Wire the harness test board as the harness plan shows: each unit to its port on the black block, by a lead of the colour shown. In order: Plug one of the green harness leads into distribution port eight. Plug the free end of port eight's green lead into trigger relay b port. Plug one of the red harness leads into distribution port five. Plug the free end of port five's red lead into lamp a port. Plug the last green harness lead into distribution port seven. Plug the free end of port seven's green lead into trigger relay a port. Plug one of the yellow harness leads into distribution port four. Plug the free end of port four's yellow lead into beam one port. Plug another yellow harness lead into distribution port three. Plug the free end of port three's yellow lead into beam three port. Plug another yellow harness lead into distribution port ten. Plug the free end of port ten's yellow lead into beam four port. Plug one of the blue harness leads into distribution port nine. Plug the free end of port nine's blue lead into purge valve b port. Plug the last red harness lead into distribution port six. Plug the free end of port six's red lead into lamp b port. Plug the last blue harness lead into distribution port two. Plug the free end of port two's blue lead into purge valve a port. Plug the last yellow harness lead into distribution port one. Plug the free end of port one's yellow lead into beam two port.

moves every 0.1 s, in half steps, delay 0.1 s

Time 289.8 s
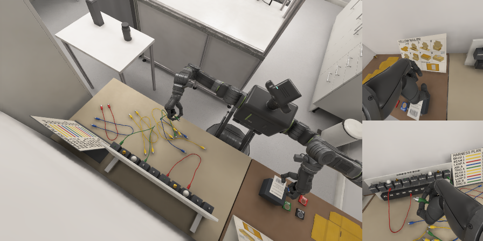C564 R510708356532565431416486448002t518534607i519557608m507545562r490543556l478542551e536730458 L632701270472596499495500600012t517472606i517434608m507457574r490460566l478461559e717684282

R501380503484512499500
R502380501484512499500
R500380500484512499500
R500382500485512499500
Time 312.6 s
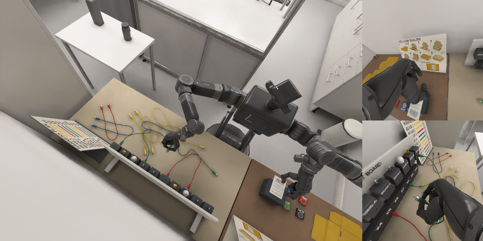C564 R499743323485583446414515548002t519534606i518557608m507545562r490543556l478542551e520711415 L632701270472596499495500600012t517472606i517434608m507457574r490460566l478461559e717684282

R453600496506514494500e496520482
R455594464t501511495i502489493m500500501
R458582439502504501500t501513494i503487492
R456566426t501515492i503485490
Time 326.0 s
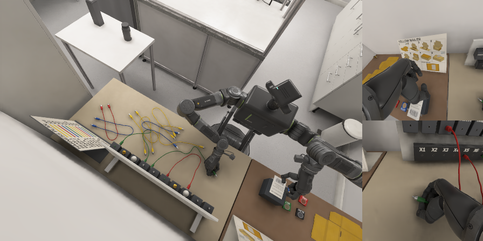C564 R575782296529585456417500445004t518532607i519558609m506544574r490540566l478539560e524723380 L632701269472596499495500600012t517472606i517434608m507457574r490460566l478461559e717684282

Rt501515492i502485491m500500497r500500497l501500497
Rt502520489i504481488l501500497
Rm500500497r500500497l501500497
R501494503t503519489i502482488m500500497r500500497
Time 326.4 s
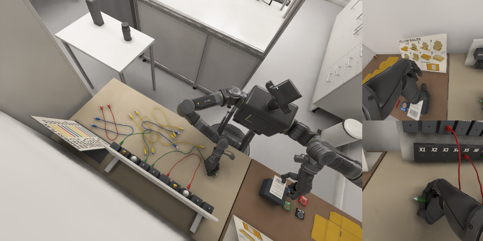C564 R575782296529585456417500445001t517534606i520557607m506544571r490540563l479539557e524723380 L632701269472596499495500600012t517472606i517434608m507457574r490460566l478461559e717684282

R501488503t503515492i503485491m500500497r500500497l500500498
R499478502t502510495i502489494m500500497r500500497l500500498
R499470502m500500497r500500497l500500498
R501464503m500500497l500501498
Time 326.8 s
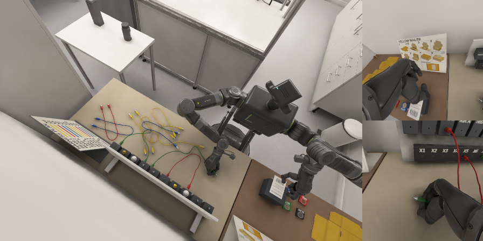C564 R575779296529585456416500445001t518534606i518557608m506544567r490540560l479539554e524721381 L632701269472596499495500600012t517472606i517434608m507457574r490460566l478461559e717684282

R501464503m500500497r500501498l500501498
R501472503
R499484502t501512494i502488493m500501498l500501499
R500492500r499501499l500501499
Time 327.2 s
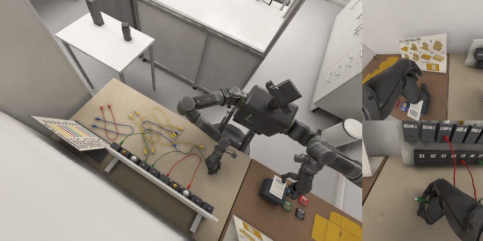C564 R575774296529585456417500445001t518534606i519557608m506544564r490540558l479540552e524718382 L632701269472596499495500600012t517472606i517434608m507457574r490460566l478461559e717684282

R500494500
Rt503511494i495491494m500501499r500501499l500501499
Rt505509495i494493496r500501499
Rr500502499
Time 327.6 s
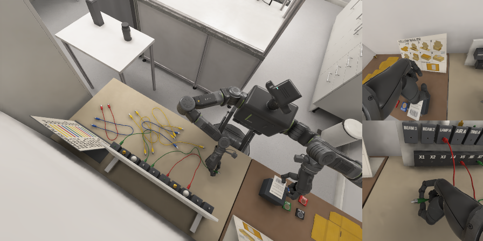C564 R575773296529585456417500445001t515534606i523556608m506545563r490541556l478542551e524718382 L632701269472596499495500600012t517472606i517434608m507457574r490460566l478461559e717684282

hold
hold
hold
R485488506503508499500
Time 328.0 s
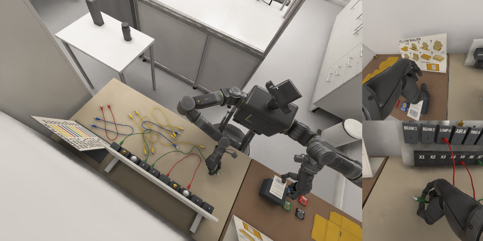C564 R575773296529585456417500445002t518534606i520557609m506546562r490543556l478542551e524718382 L632701269472596499495500600012t517472606i517434608m507457574r490460566l478461559e717684282

R470474509503518499500
R452460511505530498500e501470511
R445454513507536498500
R439450513509540499500i500490493
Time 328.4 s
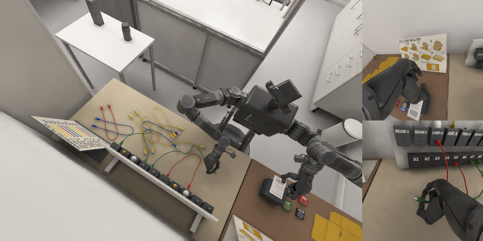C564 R568769297524586454410502457002t518534606i520557609m506546562r490543556l478542551e524714384 L632701269472596499495500600012t517472606i517434608m507457574r490460566l478461559e717684282

R436448514509542499500t502511495i500489493
R436448514509542499500t502513494i502487492
R436450514509540499500t502515492i503486491
R434454513507540498500i503485491
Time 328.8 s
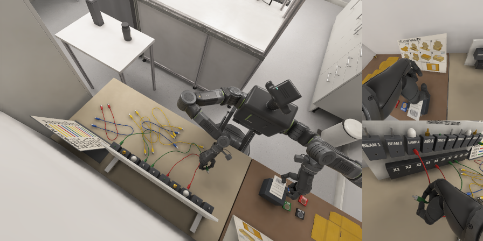C564 R556759299513588454402505482002t519534606i518557608m506546562r490543556l478542551e524708386 L632701269472596499495500600012t517472606i517434608m507457574r490460566l478461559e717684282

R430458514507542498500t502517490i504483489
R429464516508542496500
R430466514508542496500
R427474515508542496500t502518490i504483488e504482501
